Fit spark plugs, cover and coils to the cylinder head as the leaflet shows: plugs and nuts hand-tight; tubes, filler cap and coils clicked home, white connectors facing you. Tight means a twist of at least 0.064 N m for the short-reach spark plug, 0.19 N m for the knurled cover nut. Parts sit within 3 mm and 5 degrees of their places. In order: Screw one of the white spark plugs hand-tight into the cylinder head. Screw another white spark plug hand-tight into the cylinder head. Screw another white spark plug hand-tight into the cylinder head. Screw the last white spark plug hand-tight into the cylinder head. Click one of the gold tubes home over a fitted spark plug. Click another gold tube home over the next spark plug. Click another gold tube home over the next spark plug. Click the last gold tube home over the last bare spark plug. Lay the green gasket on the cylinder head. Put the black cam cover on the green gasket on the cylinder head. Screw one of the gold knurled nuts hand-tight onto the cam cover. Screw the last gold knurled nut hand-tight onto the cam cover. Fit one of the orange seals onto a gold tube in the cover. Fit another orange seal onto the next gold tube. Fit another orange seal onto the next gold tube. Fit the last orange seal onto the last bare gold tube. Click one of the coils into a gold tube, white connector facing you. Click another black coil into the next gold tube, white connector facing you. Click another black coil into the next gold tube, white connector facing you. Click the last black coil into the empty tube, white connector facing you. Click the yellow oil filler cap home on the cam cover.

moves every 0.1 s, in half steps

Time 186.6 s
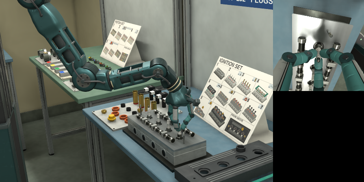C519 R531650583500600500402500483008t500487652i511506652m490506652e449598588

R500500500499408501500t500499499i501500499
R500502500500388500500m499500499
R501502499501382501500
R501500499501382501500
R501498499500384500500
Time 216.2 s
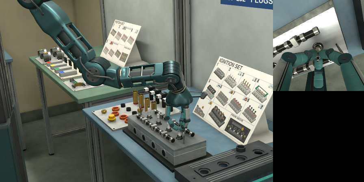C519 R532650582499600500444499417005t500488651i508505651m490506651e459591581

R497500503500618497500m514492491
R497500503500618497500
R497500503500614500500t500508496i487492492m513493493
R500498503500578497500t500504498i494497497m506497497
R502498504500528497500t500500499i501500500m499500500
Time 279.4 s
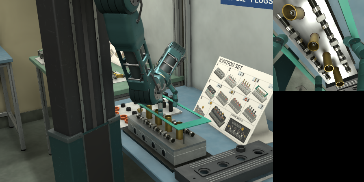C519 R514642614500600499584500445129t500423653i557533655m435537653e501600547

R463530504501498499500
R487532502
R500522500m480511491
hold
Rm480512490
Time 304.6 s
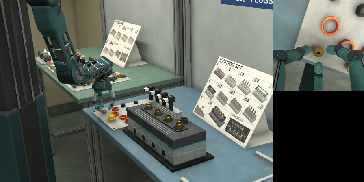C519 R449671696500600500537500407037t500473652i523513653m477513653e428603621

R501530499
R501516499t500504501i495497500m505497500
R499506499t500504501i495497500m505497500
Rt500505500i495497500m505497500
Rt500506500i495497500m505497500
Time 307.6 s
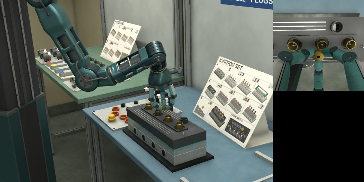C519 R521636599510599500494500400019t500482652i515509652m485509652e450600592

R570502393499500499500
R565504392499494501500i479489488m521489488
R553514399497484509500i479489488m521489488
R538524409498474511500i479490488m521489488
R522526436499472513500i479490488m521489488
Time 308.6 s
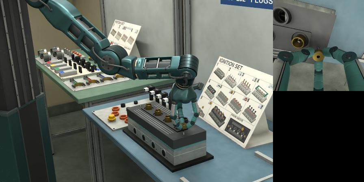C519 R534642570500600500516500401019t500482652i515509652m485509652e475580575

R501502499i479490487m521490487
R503512500i479490487m521490487
R501524501i479490488m521490488
R500528503i479490488m521490488
R500522500i479490488m521490488
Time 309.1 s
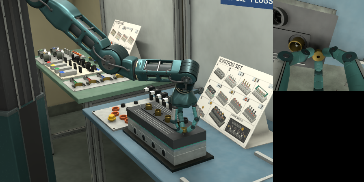C519 R534646570500600500516500401019t500482652i515509652m485509652e476580575

R500512500500504500500i479490488m521490488
R501504501500514500500i479490488m521490488
R501504501500548500500i479490488m521490488
R501504501500584500500i479490488m521490488
R501504501499606499500i480491488m521490488
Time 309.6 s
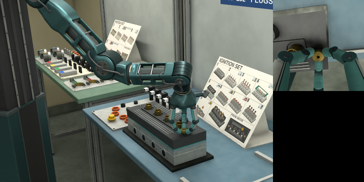C519 R534647570499600500475500403019t500482652i515509652m485509652e470585576

R501504501499612499500i479491488m521490488
R501504501501614499500i479491488m521490487
R501504501501614499500i479491488m521490488
R501502501500612500500i479491488m521490488
R501502501499606499500i479491488m521490488
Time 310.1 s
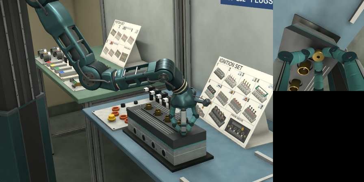C519 R534647570499600500405499469019t500482652i515509652m485509652e457596583

R501502501500572497500i479491488m521490488
R501502501500532497500i479491488m521490488
Ri479491488m522490488
Ri479491488m522490488
Rt500512494i483493491m517492491
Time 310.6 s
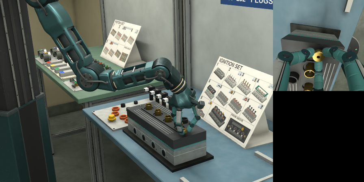C519 R534647570500600500400500491019t500482652i515509652m485509652e454598586

R503504500500496500500t500505498i493497497m507497497
R503504500500486500500t500499500i501500500m499500500
R501504501499450501500
R501504501499412501500t500498500i501501500m499501500
R501502499500390500500t500498500i501501500m498501500
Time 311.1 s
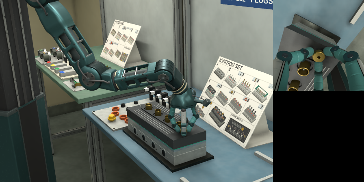C519 R534648570500600499414499450025t500479652i518511653m482510653e456596584

R501500499503384500500t500498500
R501500499503382500500t500499500
R501498499501382501500
R500498500500384500500
R501498501500386500500i501501500m499501500
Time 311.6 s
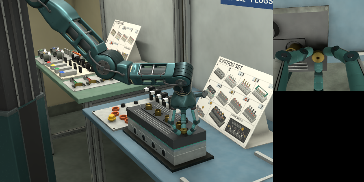C519 R534648570501600499501499400027t500478652i518511653m481511653e471584576

R501500501501394501500t500499500
R501498501500402503500
R499498501501426501500t500504501i497498500m504498500
Rt500503499i495497498m505497498
R499500499500514500500t500508497i489494495m511494495
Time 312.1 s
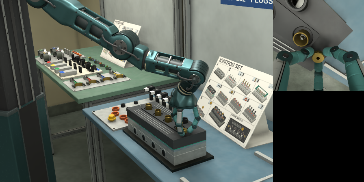C519 R534648570500600500557500418023t500480652i516509652m482510652e486567574

R500500500497562500500t500510495i487492493m514492493
R500500500500594500500t500508497i491495496m511494495
R500498500500610500500t500508497
R500498500501616499500t500509496i490494495m512493494
R499500501500616497500t500510495i488493494m514491492
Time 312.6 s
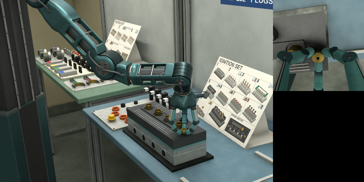C519 R534648570500600500473500404021t500481652i515508651m483510652e470585576

R499500501500616500500t500511495i487493493m515491492
R499498501500616500500
R499498501500616500500m515491492
R500498503499616499500
R500498503499600499500t500507497i491495496m510494495
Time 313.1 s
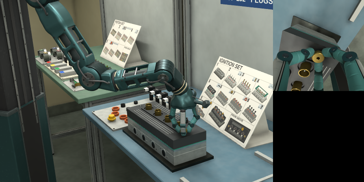C519 R534648570499600500403499474020t500481652i515509651m483510652e456597584

R500498503499554499500t500502499i498499499m502499499
R503498503499498499500t500499500i501500500m499500500
R501500501499442501500t500499500m499501500
R500500500499402501500t500498500i500500499m499501500
R500502500500386500500
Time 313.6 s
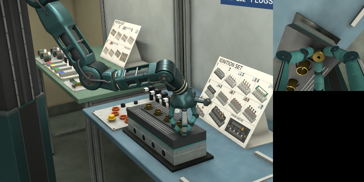C519 R534648570500600499417500444025t500479652i518510652m482511652e457596583

R501500499500384500500
R501500499501384501500
R501498499501384501500
R501500501501384501500
R501500501500386500500i501501500
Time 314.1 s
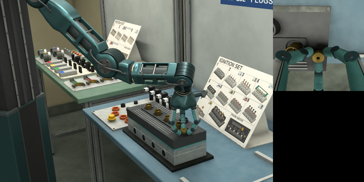C519 R534648570500600500506500400026t500479652i517510651m481511652e472583576

R501498501500394500500
R500498500500404500500t500499501i501501501
R499498501501438501500
R499498501501478501500t500505498i494497498m507496497
R500500500500532500500t500510496i487493494m514492494
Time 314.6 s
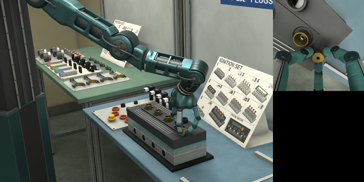C519 R534648570500600500556500417023t500480652i516509651m482510652e485568575

R501500499500576500500t500508497i491495495m511494495
R499500499500600500500t500505498i496498498m508496496
R500500500500610500500t500506498i495497498m509495496
R499500501500616500500t500507497i493496497m510494495
R499500501500618500500t500509496i491495496m512493494
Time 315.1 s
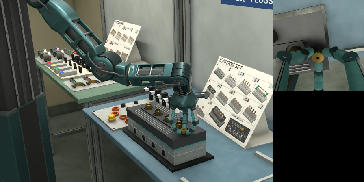C519 R534648570499600500467500406021t500481651i515509651m483510652e469586576

R499500501500616500500t500510496i490494495m514492493
R499500501499616499500t500511495i488493494m515491492
R499500501499616499500
R500500503499616499500m515491492
R501498501500590497500i488493493
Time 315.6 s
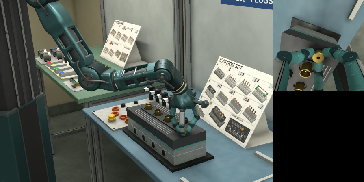C519 R534648570499600500402500479020t500481651i515509651m484509652e455597584

R501498501500548497500
hold
hold
hold
R503498503499494501500t500505498i494496497m508495496
R503498503499482501500t500501500i499500500m501500500
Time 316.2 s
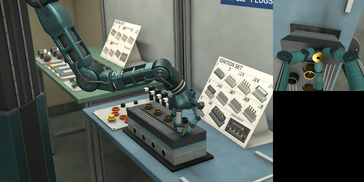C519 R534648570501600500400501490021t500481651i516509651m484509652e453598586

R501500501499444501500t500499500i501500500m499500500
R500500500499406501500t500498500m499501500
R501502499499386501500
R501500499501384501500
R501500499501384501500t500501500
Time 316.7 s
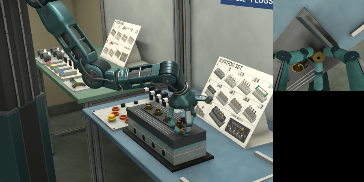C519 R534648570500600499435499424025t500479652i517510651m482510652e461593580

R501500499501384501500
R501500501501382501500
R501498501501386501500
R500498500501392501500
R500500500499402501500t500500499m501499499
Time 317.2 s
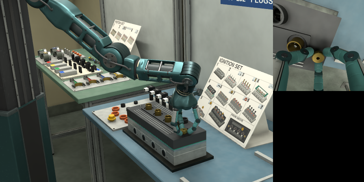C519 R535648570500600500531500405024t500480652i517510651m481511652e479576575

R500498500499428501500t500499500i501501501m499500500
R499498501500470500500t500504499i496498499m506497498
R499498499500522500500t500509497i490494496m512493495
R499500499500568500500
R499500499500596500500i493496497m509495496
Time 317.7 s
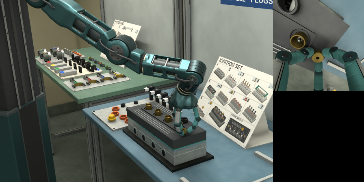C519 R535648570500600500540500408021t500480652i515508651m483510652e481574575

R499500499500610500500t500508497i492496496m511494495
R499500501500614500500t500509496i491495495m512493494
R499500501500616500500t500511495i489494493m514492492
R499500501501618499500i488493493
R499500501500618497500
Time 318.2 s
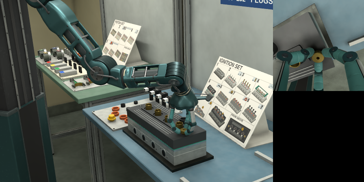C519 R534648570499600500443500418020t500481651i515508651m483510651e463591579

R499498501499616499500
R500498503499614499500
R502498504499596499500t500507497i493496496m509495496
R502498504499550499500t500501500i499499500m502499500
R503498503499494499500t500499500i501500500m499500500
